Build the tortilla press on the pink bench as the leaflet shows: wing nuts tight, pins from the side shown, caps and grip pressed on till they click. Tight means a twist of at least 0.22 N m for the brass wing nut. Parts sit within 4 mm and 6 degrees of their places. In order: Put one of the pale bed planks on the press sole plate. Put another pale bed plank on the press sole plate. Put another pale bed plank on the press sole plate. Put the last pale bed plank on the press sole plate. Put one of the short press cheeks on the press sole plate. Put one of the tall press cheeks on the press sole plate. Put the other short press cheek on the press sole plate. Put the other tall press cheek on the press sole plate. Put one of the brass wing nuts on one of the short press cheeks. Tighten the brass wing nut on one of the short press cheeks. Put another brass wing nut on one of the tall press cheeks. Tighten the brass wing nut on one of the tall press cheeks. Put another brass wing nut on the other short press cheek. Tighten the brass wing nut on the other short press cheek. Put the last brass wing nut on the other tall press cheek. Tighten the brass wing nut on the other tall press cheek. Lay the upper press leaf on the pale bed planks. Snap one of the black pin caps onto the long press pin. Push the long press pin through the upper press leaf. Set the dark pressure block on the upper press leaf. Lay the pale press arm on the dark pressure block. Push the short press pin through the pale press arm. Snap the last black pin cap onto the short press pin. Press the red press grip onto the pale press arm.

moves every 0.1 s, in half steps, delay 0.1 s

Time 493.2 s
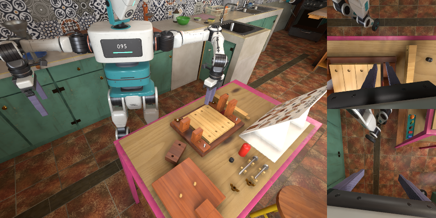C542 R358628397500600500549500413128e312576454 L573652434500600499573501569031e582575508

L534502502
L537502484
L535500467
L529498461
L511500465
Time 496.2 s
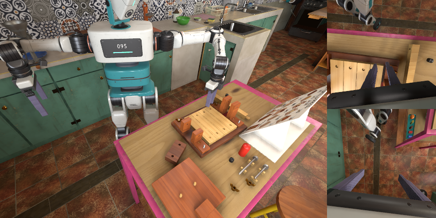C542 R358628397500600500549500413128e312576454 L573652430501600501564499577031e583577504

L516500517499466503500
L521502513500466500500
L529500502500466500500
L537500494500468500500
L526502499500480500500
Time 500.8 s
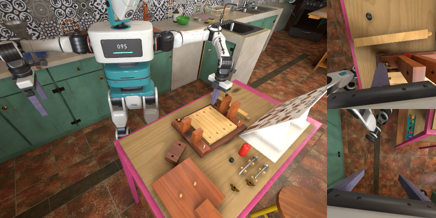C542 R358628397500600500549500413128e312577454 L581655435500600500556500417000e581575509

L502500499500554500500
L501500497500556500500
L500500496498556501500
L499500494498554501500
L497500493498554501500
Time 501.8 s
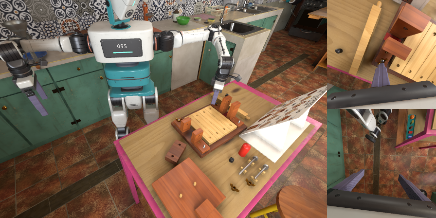C542 R358628397500600500549500413128e312576454 L581655435500600501458501409000e582575508

L501500497498518501500
L502500499500518500500
L502500499500518500500
L502500499500520500500
L502500499499532498500
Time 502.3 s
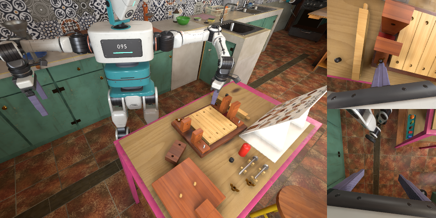C542 R358628397500600500549500413128e312577454 L581655435499600501441500419000e582576509

L502500499499546498500
L502500499498554501500
L501500497498550501500
L501500497500530500500
hold
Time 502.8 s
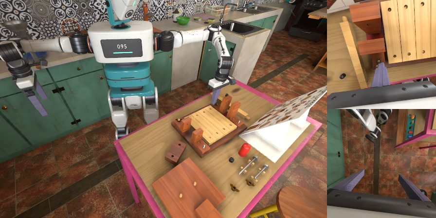C542 R358628397500600500549500413128e312577454 L581655435499600500413500451000e582575509

L501500497500502500500
hold
hold
L501500497497498499528
hold
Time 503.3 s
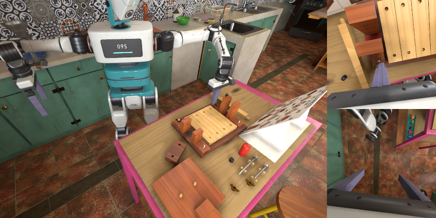C542 R358628397500600500549500413128e312577454 L581655435499600501412500452000e582575509

L501500497500500500500
hold
hold
hold
hold
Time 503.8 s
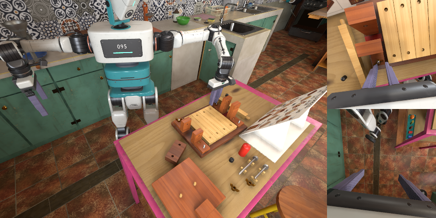C542 R358628397500600500549500413128e312577454 L581655435499600500412500452027e582575509

L500492500
L501482502
L500476500
L500476500500492500500
L500486500500456500500e500506504
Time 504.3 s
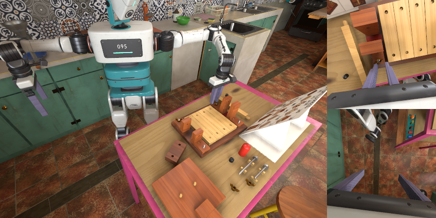C542 R358628397500600500549500413128e312577454 L581651435499600500413500451028e581575509

L500496500500418500500e500508500
L500500500500400500500
L500500500502398499500
L500500500502398499500
L500500500500396500500
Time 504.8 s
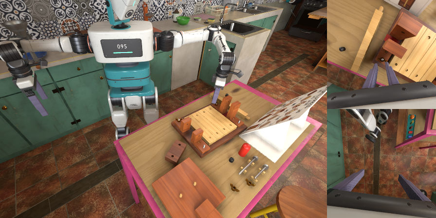C542 R358628397500600500549500413128e312577454 L581649435500600500475500403028e581575509

L500500500500396500500e500502504
L500500500500398500500
L500500500500398500500
L500500500501398502500
L500500500501398502500e501504497
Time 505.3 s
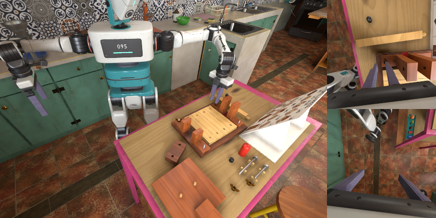C542 R358628397500600500549500413128e312577454 L581649435500600500567500425028e581575510

L500500500502396499500
L498500501502396499500
L498500501500398500500
L500500500500398500500e500504504
L500502500500404500500
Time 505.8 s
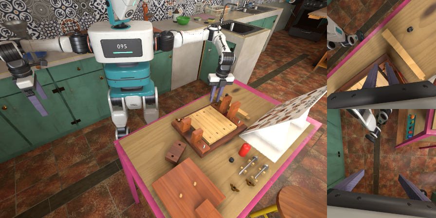C542 R358628397500600500549500413128e312576454 L581649435500600500599500514028e581575509

L500506500500440500500
L500510500
L500514500
L500518500
L500518500
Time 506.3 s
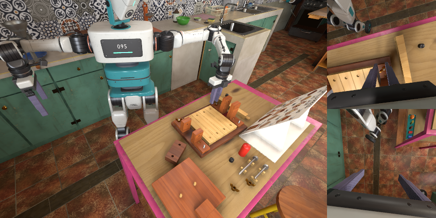C542 R358628397500600500549500413128e312577454 L581652435500600500588500548028e581575509

L500514500
L500508500
L500504500
hold
hold
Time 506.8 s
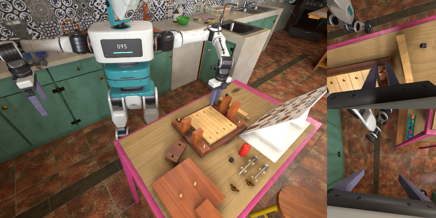C542 R358628397500600500549500413128e312577454 L581655435500600500588500548028e581575509

L500500500500500500472
hold
hold
hold
hold
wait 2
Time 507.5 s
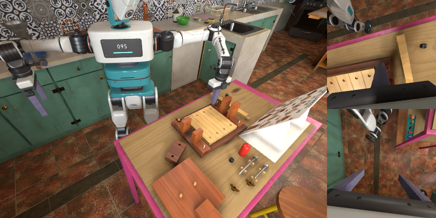C542 R358628397500600500549500413128e312577454 L581655435500600500588500548000e581575509

hold
L501500497500514500500
L501500497500528500500
L499500498498542501500
L498500496498552501500
L498500495498554501500
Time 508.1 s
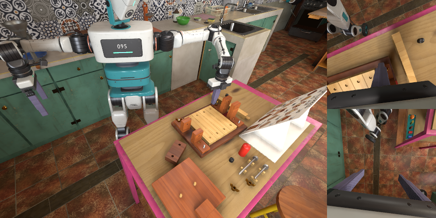C542 R358628397500600500549500413128e312577454 L581655436499600501595500531000e581575509

L497500493498556501500
L498500490498558501500e502506499
L498500490497556499500e501510497
L500500491496556500500
L501500493498554501500
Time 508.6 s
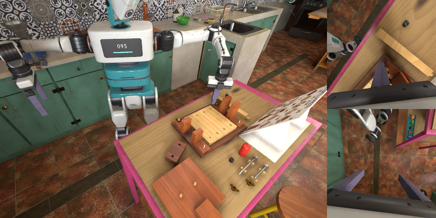C542 R358628397500600500549500413128e312576454 L581655436500600501598501480000e582576509

L503500497498540501500
L502500495497526499500
L502500495497520499500
L502500495498520501500
L503500492498520501500
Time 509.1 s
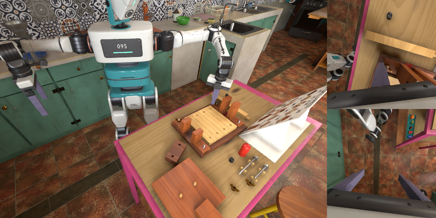C542 R358628397500600500549500413128e312576454 L581655436499600501586501448000e581575509

L503500492499522498500
L503500492499534498500
L500500500500548500500
L500500500498554501500
L502500499498554501500
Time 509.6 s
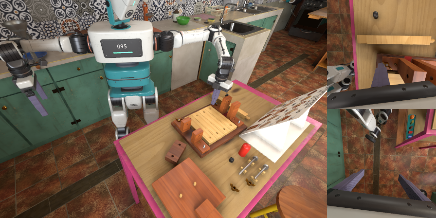C542 R358628397500600500549500413128e312576454 L581655435499600501567501425000e582575508

L502500499500554500500
L502500499500554500500
L501500497497554499500e499504503
L498500496497554499500
L498500495498556501500
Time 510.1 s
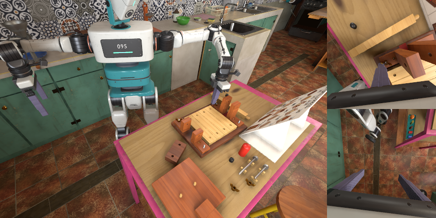C542 R358628397500600500549500413128e312577454 L581655435500600501521501402000e581575509

L497500493498556501500
L496500491498556501500
L497500488496554502500
L497500488496540502500
L500500496500526500500
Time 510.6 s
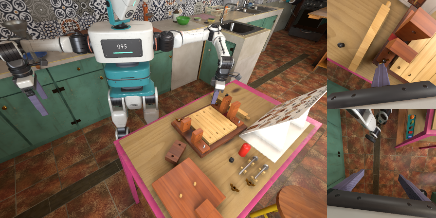C542 R358628397500600500549500413128e312577454 L581655435499600500470500405000e581575509

L501500497500520500500
L501500497498518501500
L502500499498516501500
L502500499499520498500
L502500499499532498500e501510502
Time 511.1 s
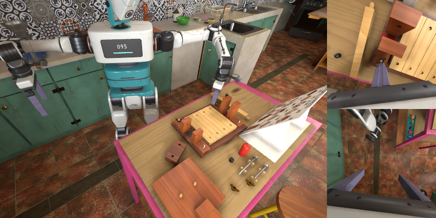C542 R358628397500600500549500413128e312577454 L581655435499600500451500413000e581574509

L502500499500546500500
L502500499500554500500
L502502499500556500500
L501500497500554500500
L502500499500550500500
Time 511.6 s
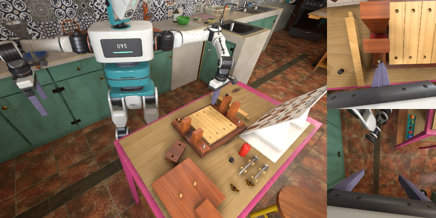C542 R358628397500600500549500413128e312576454 L581655435499600500419500442000e582575509

L501500497498532501500
hold
hold
L500500500500500500500
hold
hold
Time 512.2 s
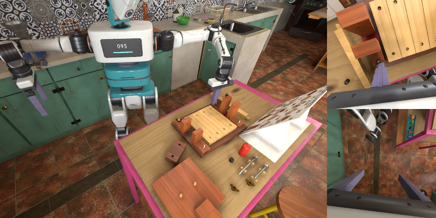C542 R358628397500600500549500413128e312576454 L581655435499600501407500463000e581575509

hold
L500500500500500500500
hold
hold
hold
L500500500500500500528
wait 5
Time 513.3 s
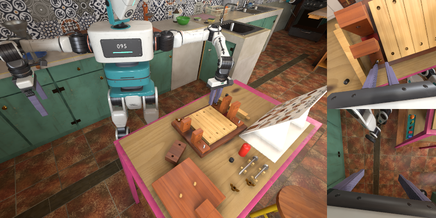C542 R358628397500600500549500413128e312576454 L581655435499600501407500463028e581575509

hold
L502494499
L501486497
L498478496497498499500
L498474496
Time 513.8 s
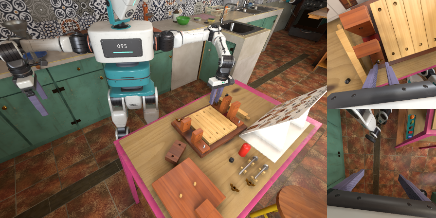C542 R358628397500600500549500413128e312576454 L581653435499600501407500463028e581575509

L499480498500474500500
L500492500502432499500
L500500500500404500500
L500502500500398500500
L500500500501398502500e501508502
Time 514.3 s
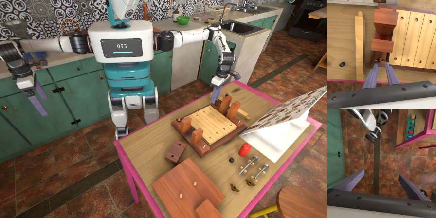C542 R358628397500600500549500413128e312576454 L581650435500600500440500420028e581574509

L500500500501398502500
L500500500502396499500
L500500500502396499500
L500500500500398500500
L501500502500398500500
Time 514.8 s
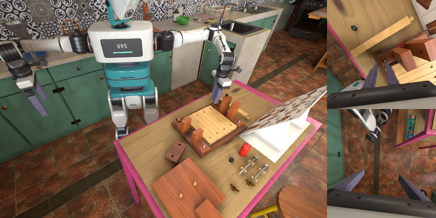C542 R358628397500600500549500413128e312576454 L581649435499600500533500406028e581575509

L498500501500398500500e500504500
L500500500500398500500
L500500500500396500500
L500500500503396501500
L500500500503398501500
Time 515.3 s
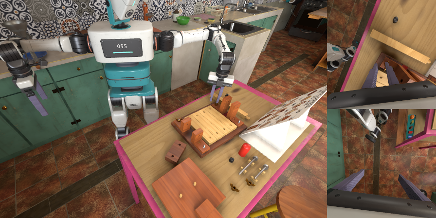C542 R358628397500600500549500413128e312576454 L581650435500600500597500475028e581574510

L500500500500398500500e500504500
L500504500500424500500
L500508500500466500500
L500514500
L498520501
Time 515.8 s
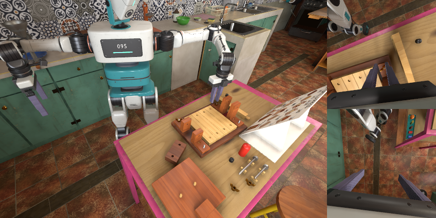C542 R358628397500600500549500413128e312576454 L581650435500600500593500538028e581575509

L499528503
L499532503
L499534503
L499536503502502505472
hold
